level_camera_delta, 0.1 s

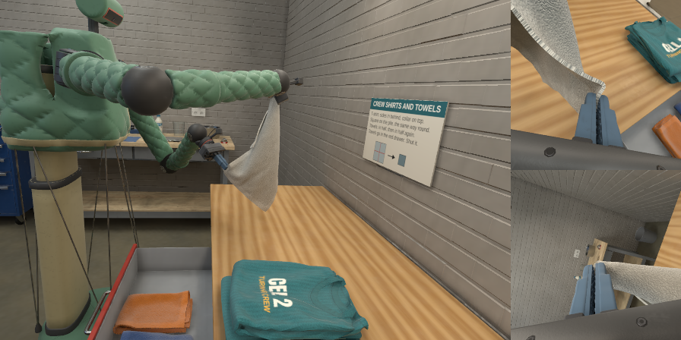R 90 -4 1325, 7 17 98, 50 84 -18, 2. L -107 316 1282, 68 59 -44, -54 0 -84, 3. Base. Camera 1387, 2 24 97, 100 -7 0

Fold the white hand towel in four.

R510503506499500501498 L489490495503486505499 B500500500
